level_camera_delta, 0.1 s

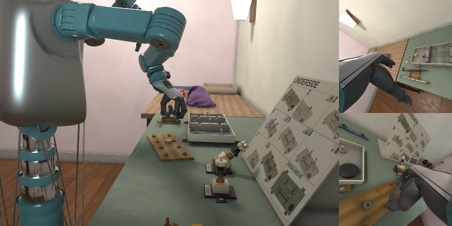R 15 224 1028, 0 100 0, 68 0 -73, 19, tips 17 23 107, 17 71 108, 6 44 74. L -95 -16 1360, 0 100 0, -72 0 -70, 96, tips 15 12 123, 21 -106 124, 4 -106 125. Base. Camera 332, 0 19 98, 100 -2 0

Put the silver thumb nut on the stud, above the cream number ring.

R489532532501487500501t500500500i500500500m500500500 L500500500 B500500500
